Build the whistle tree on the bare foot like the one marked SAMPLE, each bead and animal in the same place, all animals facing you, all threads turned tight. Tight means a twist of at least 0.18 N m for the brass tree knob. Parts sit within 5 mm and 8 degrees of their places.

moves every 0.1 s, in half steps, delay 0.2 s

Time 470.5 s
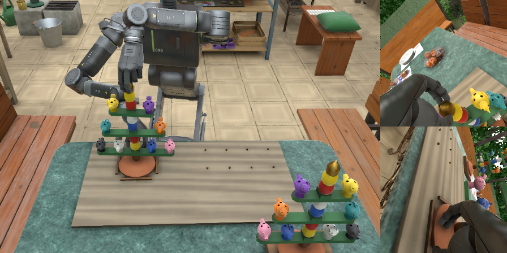C539 R451740511479586454589498455040t515520624i524574625m506574625r490540566l479539560e379712589 L455656493500600500513500599023t514472624i524434625m506434625r490457555l478458551e530625547

Lt502484495i498509497m500507497
Rm500516504 L502496499
L502496499501498502500
L502498499501488502500t502482495
Ri500501500 L502498499500478500500i498510497m500508497
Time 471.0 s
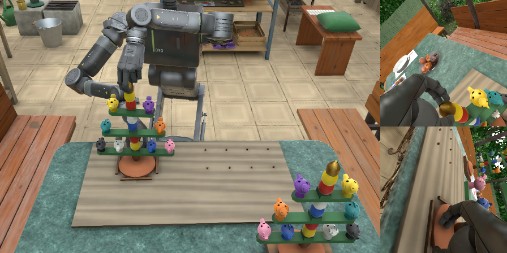C539 R451740511478586454589498455039t515519624i524574625m506574625r490540566l479539560e379712589 L455656493500600500520500598024t516473624i524434625m506434625r490457555l478458551e532626547

L502496499500470500500t502480494i498511497m500509496
Rm500516504 L502496499500470500500t504477493i498512497m500511496e474486511
L503496498500480500500t506475492i498513496m500513495
Lt508474491i497514496m500514494
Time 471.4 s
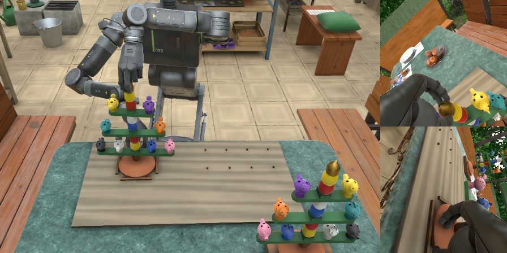C539 R451740511479586454589498455040t515519624i524574625m506574625r490540566l479539560e379712589 L455656493499600500505500600024t513472624i524434625m506433625r490457555l478458551e529625548

Rm500516504
L504496500500498500500i497513496
hold
Lt509475492m499513495
L504498500500512500500
L504498500500534500500t509476492i498512496m499512495
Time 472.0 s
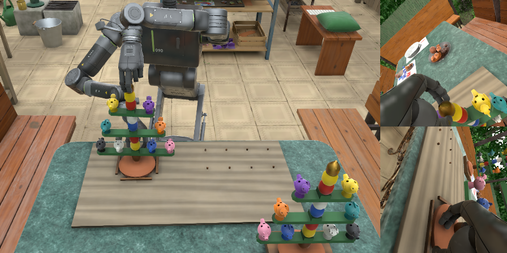C539 R451740511479586454589498455040t515519624i524575625m506574625r490540566l479539560e379712589 L455656493500600500499500600024t512472624i523434625m507433625r490457555l478458551e527624549

L503498498500538500500t509477493
Lt507478493
Rm500517504 L502496499500506500500t504478493
L500496500m500510496
